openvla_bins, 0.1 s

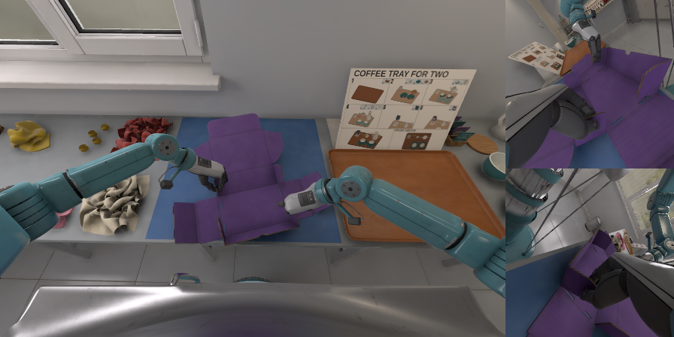R 118 121 629, -7 28 96, -98 18 -12, 0, tips 14 39 123, 21 50 125, 3 52 124. L -119 64 662, 3 65 76, -98 18 -12, 0, tips 17 -40 123, 22 -52 125, 6 -52 124. Base. Head 0 56. Camera 1426, 0 -56 -83

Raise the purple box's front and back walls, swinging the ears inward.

127 127 130 116 133 134 0 128 128 128 128 128 128 128 128 128 130 124 131 140 131 135 0 128 128 128 128 128 128 128 128 128 128 128 128 128 128
